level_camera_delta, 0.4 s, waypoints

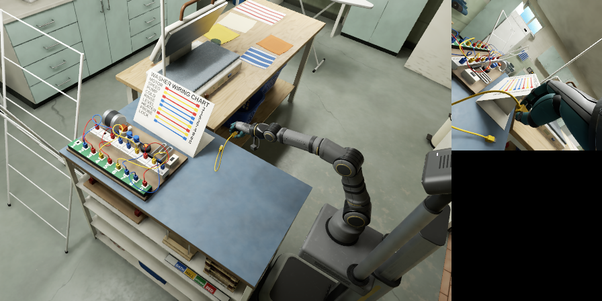R 160 1019 1042, -29 91 30, -75 -41 53, 12, tips 13 28 105, 17 53 105, 4 52 106. Base. Camera 2156, 9 73 68, 99 -12 0

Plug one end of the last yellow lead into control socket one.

R522374451511495547488t502520492i499490496m500492497 B500500500
